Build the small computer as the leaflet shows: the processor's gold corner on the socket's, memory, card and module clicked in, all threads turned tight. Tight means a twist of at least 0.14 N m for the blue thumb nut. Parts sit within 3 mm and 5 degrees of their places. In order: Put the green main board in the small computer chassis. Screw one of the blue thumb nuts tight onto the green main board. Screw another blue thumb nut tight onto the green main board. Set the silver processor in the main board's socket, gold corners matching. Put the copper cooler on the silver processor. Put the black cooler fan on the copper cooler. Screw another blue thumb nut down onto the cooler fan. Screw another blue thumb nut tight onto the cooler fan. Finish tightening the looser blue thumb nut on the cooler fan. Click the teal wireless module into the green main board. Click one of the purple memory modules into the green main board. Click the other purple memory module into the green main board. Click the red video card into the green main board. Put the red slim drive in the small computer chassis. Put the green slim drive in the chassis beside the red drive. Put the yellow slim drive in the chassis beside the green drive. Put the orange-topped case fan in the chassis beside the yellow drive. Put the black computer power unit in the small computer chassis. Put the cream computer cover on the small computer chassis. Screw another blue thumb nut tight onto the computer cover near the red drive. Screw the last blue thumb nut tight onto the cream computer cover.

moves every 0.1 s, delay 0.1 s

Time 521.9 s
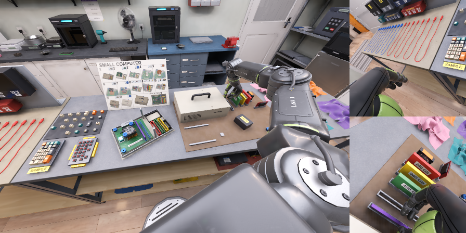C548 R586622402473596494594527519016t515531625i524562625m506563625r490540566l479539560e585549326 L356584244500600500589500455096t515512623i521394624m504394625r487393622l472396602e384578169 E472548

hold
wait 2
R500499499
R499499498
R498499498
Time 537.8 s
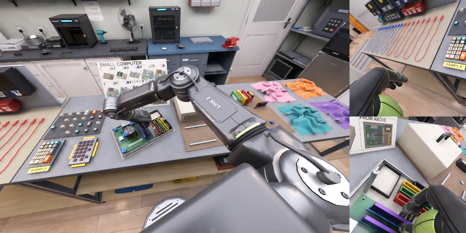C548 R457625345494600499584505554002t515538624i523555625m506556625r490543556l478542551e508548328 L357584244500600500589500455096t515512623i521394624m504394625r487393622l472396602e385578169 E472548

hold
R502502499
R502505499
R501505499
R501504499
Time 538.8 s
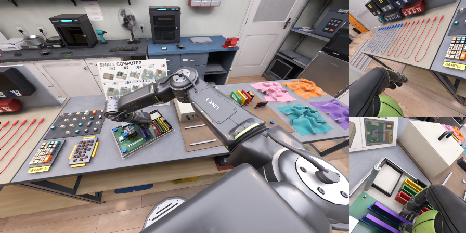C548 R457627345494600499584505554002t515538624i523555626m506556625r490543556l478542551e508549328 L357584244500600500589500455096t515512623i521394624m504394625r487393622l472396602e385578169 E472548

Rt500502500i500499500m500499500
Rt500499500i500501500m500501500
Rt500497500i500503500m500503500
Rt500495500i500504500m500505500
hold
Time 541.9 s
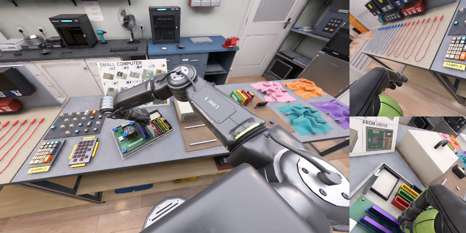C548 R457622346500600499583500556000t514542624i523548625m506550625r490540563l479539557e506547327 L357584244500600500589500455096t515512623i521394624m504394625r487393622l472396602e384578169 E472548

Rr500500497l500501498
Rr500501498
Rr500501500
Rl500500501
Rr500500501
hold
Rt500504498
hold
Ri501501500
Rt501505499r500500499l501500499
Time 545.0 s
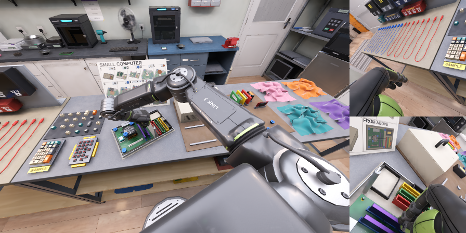C548 R457624346500600500583500556000t513542624i523546624m505549624r490543557l478542552e506547326 L357584244501600500589500455096t515512623i521394624m504394625r487393622l472396602e384578169 E472548

R502494499t503514495i499497499l500499501
R502495499t503513495m500496498
Rt503514495i499497498
hold
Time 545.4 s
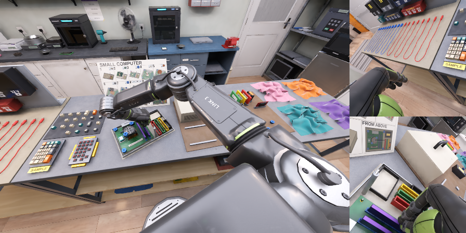C548 R457622346500600500583500556000t514542624i523548625m505549624r490542558l478541553e506546327 L357584244500600500589500455096t515512623i521394624m504394625r487393622l472396602e384578169 E472548

Rt502508497i500498499m500498499r500501498l500501498
Rt501502499i501502500m500501500
Rt501502499m500501501r500500501l501500501
Rr500499504l501499504
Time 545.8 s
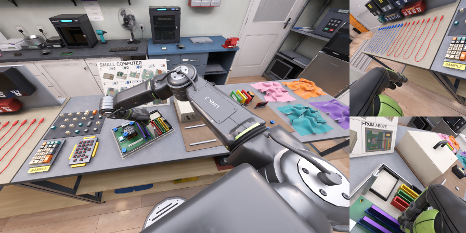C548 R457622346500600500583500556000t514541624i523547625m505550624r490543556l478542551e506546327 L357584244501600500589500455096t515512623i521394624m504394625r487393622l472396602e385578169 E472548

Rr500499505
Rr500499503l501499502
hold
Rl500500501
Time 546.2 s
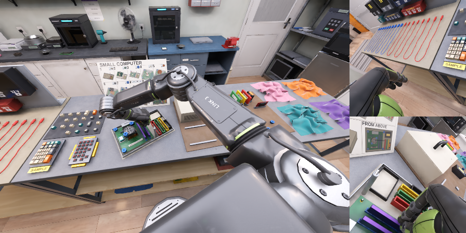C548 R457622346500600500583500556000t514540624i523547625m505550625r490541561l479540555e506546327 L357584244500600500589500455096t515512623i521394624m504394625r487393622l472396602e384578169 E472548

Rm500500499l500500501
hold
Rm501499500
R501499500t501504498
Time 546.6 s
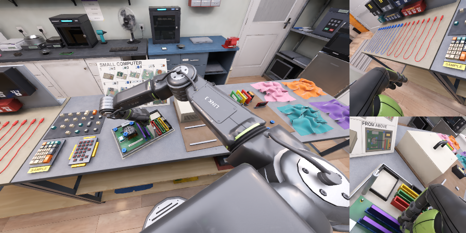C548 R457622346500600500583500556000t514541624i523547625m505550624r490541561l478540556e506546327 L357584244500600500589500455096t515512623i521394624m504394625r487393622l472396602e385578169 E472548

Rl500500499
Ri501503500
hold
Rt500504499r500500499
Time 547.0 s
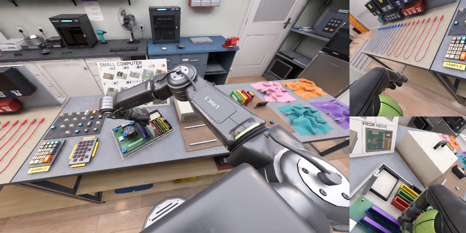C548 R457622346500600500583500556000t514540624i523547625m506550625r490541561l478540555e506546327 L357584244500600500589500455096t515512623i521394624m504394625r487393622l472396602e385578169 E472548

hold
hold
hold
R502502500
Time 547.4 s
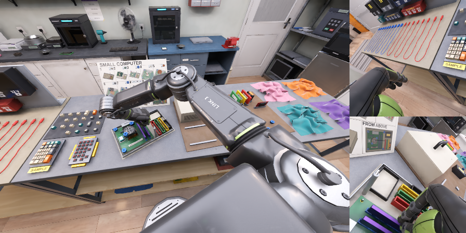C548 R457622346500600500583500556000t514540624i523547625m506550625r490541561l478540555e506546327 L357584244500600500589500455096t515512623i521394624m504394625r487393622l472396602e384578169 E472548

R502506500500501501500
R501506500
R501505500500500500500
R501505500
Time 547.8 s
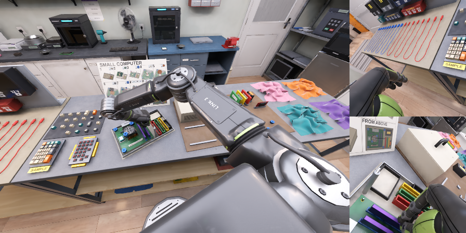C548 R457624346500600500583500556000t514540624i523547625m506549625r490541560l478540555e506548326 L357584244500600500589500455096t515512623i521394624m504394625r487393622l472396602e384578169 E472548

R501506499
R501508499t501508498i500501500m499500500
R501510499t502515494i499497498m499497498
R502512499t503522491i499495497m499495498r500501498l501501498
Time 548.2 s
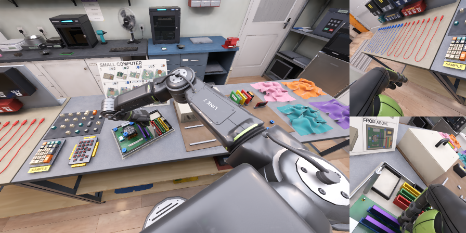C548 R456625347500600500583500556000t513539624i523546624m506547622r490541560l478540555e505549327 L356584244500600500589500455096t515512623i521394624m504394625r487393622l472396602e384578170 E472548

R503513499m500495498r500501497
R503513499i499497498l501501498
Ri498494497r500501498l500501498
hold
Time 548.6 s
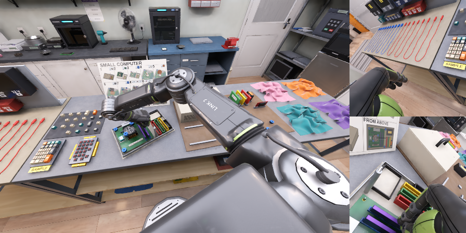C548 R456625347500600500583500556000t514540624i523545624m506547622r490542558l479541553e505549327 L356584244500600500589500455096t515512623i521394624m504394625r487393622l472396602e384578170 E472548

hold
R502508500
R502504500
R501501500t503522492r500501499l500500499
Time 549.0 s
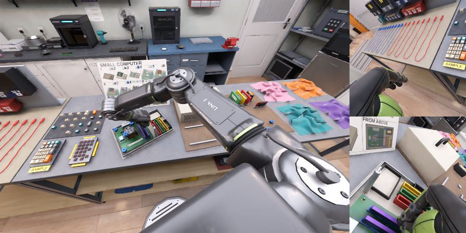C548 R457625347500600500583500555000t514540624i524544623m506546622r490543557l478542552e505549327 L357584244500600500589500455096t515512623i521394624m504394625r487393622l472396602e384578170 E472548

R501499499
R502499499
R502498499t503515494i498500499m500496498
R501497499t502512496i498502500m500497499r500499501l501500501
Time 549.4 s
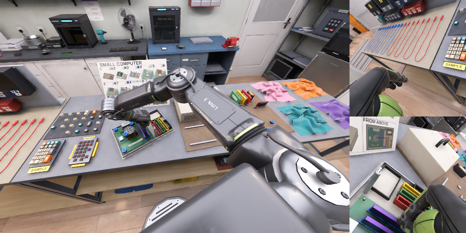C548 R457624346500600500583500556000t514542624i524544623m506548623r490543556l478542551e506548326 L357584244500600500589500455096t515512623i521394624m504394625r487393622l472396602e384578169 E472548

R501496499t502511496l501499502
R501494499m499497499r500499502
R502493499t502512496i499498499
R502495499t503514495m499495498l500500501
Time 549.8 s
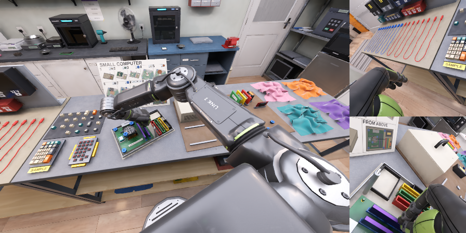C548 R457623346500600500583500556000t513542624i523546624m506549624r490542558l479541553e506547327 L357584244501600500589500455096t515512623i521394624m504394625r487393622l472396602e385578169 E472548

Rt503515494i499497498
hold
Rt503512496i499498499m500497498r499501498l500501498
Rt502505498i501502500m501500500
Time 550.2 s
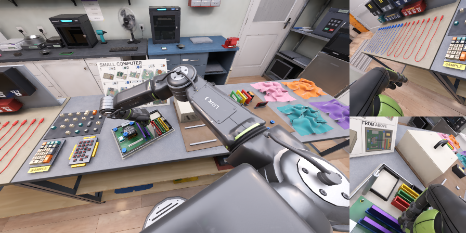C548 R457622346500600500583500556000t513542624i523546624m505549624r490542558l478541553e506547327 L357584244501600500589500455096t515512623i521394624m504394625r487393622l472396602e384578169 E472548

Rt501502499i501503501m501501501r500500499l501500500
Ri502503501m500501501r500499502l501499502
Rr500498504l501499503
Rr500499503
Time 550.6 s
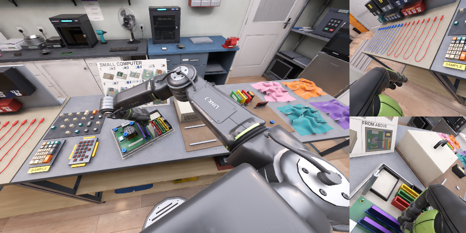C548 R457622346500600500583500556000t514541624i524547625m506550625r490542559l479541553e506547327 L357584244500600500589500455096t515512623i521394624m504394625r487393622l472396602e384578169 E472548

Rl500499502
Rr500500501
hold
hold
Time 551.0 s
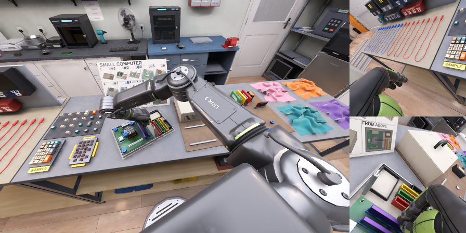C548 R457622346500600500583500556000t514541624i524547625m505550625r490541561l478540555e506547327 L357584244500600500589500455096t515512623i521394624m504394625r487393622l472396602e385578169 E472548

hold
hold
hold
hold
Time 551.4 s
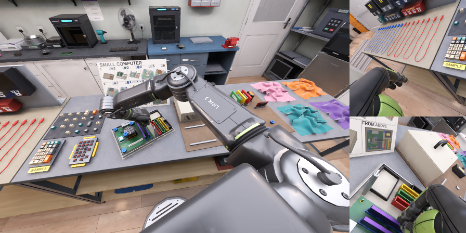C548 R457622346500600500583500556000t514541624i524547625m505550625r490541561l478540555e506547327 L357584244500600500589500455096t515512623i521394624m504394625r487393622l472396602e384578169 E472548

hold
hold
Rt500503499
hold
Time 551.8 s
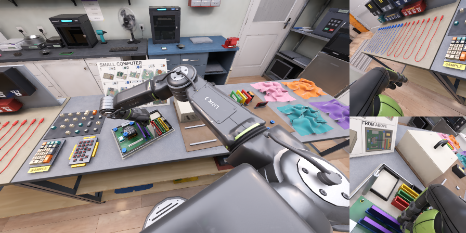C548 R457622346500600500583500556000t514541624i524547625m505550625r490541561l478540555e506547327 L357584244500600500589500455096t515512623i521394624m504394625r487393622l472396602e385578169 E472548

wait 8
Ri501503501
hold
Ri501503500
hold
hold
hold
hold
hold
hold
hold
R502502501
R502505501
R502506501
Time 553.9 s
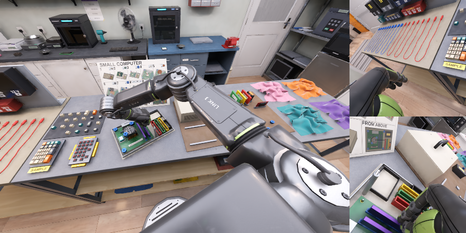C548 R457623346500600500583500556000t514541624i524548625m505550625r490541561l478540555e506547327 L357584244500600500589500455096t515512623i521394624m504394625r487393622l472396602e384578169 E472548

R501505500
R501505499
R501506499t501510496i499499499m500497498
R501508499t502517493i498496497m500493496r500500499l501501499
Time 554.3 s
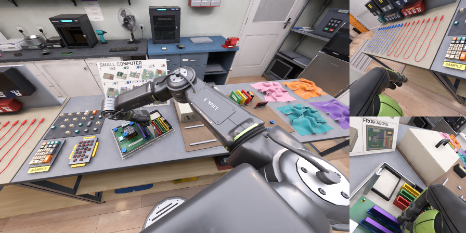C548 R457625347500600500583500556000t514541624i524547625m505550625r490541561l478540555e505548327 L357584244500600500589500455096t515512623i521394624m504394625r487393622l472396602e384578169 E472548

R501510499t503520492i497491496m500492496r500501497l501501498
R502512499
R501514499r500501497l500501498
Rt503520492m499491496l500501498
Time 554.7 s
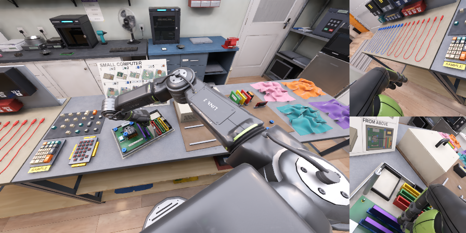C548 R456625347500600500583500556000t514542624i524545624m506550624r490542559l479541553e505549327 L356584244500600500589500455096t515512623i521394624m504394625r487393622l472396602e384578170 E472548

R501515499
Rr500501498
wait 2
R501509499
R501504499
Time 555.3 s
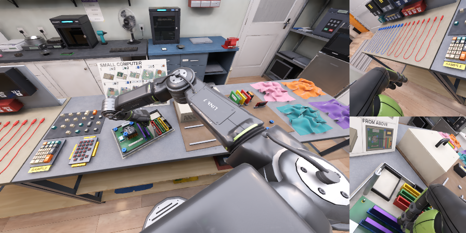C548 R456625348500600501583500556000t513542624i524544623m505550624r490543556l478542551e505549327 L356584244500600500589500455096t515512623i521394624m504394625r487393622l472396602e384578170 E472548

R501502499
R502500499
R502498499
R502497499l500500499
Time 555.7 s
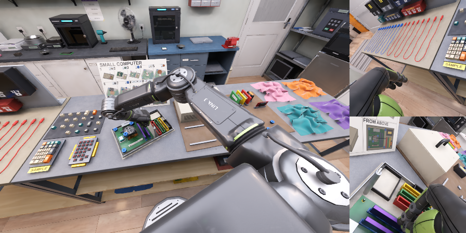C548 R457624347500600500583500556000t513542624i523544623m505550625r490543556l478542551e506548327 L356584244501600500589499455096t515512623i521394624m504394625r487393622l472396602e384578169 E472548

R502496499
R502495499
R501494499t503512495i498498499m500495497
R501493499t503513496i498500500r500500501l500500501
